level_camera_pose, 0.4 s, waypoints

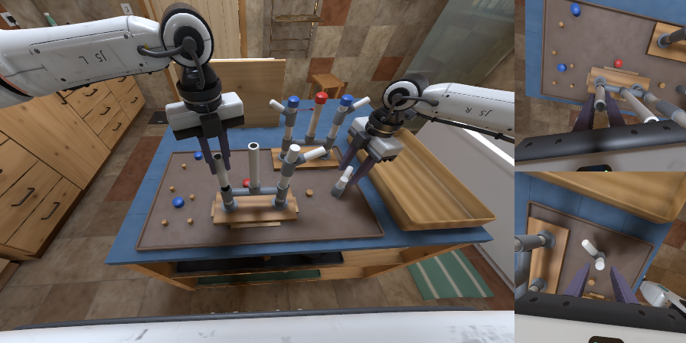R 289 423 345, -5 100 -2, 23 0 -97, 49. L -93 318 285, 0 100 0, 92 0 39, 24. Base. Head -2 50. Camera 545, 0 77 64, 100 0 0
R572606336495600498523500403049 L477579321500600500592500539024 B500500500 E500500

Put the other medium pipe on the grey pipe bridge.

L477581321500600500592500539000
